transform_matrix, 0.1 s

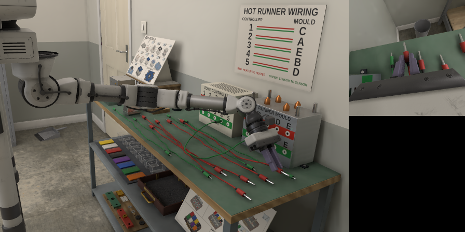R 877 -409 47, 4 -69 -72, -100 -5 -1, 13. Base. Camera 147 -995 505, 48 82 -32, 87 -50 3
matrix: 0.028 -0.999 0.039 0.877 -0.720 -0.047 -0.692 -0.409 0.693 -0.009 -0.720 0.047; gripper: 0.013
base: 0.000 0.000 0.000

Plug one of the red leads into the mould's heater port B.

matrix: 0.115 -0.986 0.123 0.856 -0.711 -0.169 -0.682 -0.395 0.693 -0.009 -0.720 0.085; gripper: 0.000
